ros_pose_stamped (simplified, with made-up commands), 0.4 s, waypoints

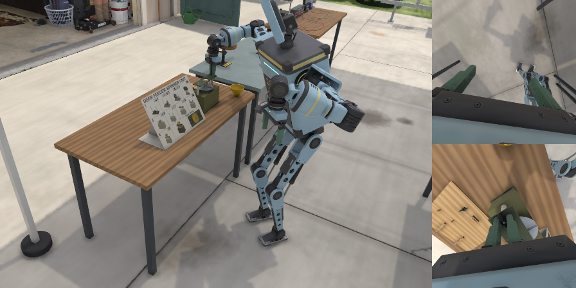R 259 -559 207, 0 0 -100, -36 93 0, 13. L 380 477 381, 0 0 -100, 0 -100 0, 110. Base. Camera 1042 1535 1134, -31 -77 -55, -94 34 5
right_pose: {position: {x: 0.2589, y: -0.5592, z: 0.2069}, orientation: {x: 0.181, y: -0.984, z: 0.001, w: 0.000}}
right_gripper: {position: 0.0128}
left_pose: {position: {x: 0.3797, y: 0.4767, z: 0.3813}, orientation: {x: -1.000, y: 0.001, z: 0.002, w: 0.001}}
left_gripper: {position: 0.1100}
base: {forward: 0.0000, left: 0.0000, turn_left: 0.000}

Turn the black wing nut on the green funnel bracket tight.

right_pose: {position: {x: 0.2588, y: -0.5591, z: 0.2060}, orientation: {x: 0.436, y: -0.900, z: 0.001, w: 0.001}}
right_gripper: {position: 0.0455}
left_pose: {position: {x: 0.3798, y: 0.4765, z: 0.3814}, orientation: {x: -1.000, y: 0.001, z: 0.002, w: 0.001}}
base: {forward: 0.0000, left: 0.0001, turn_left: 0.000}
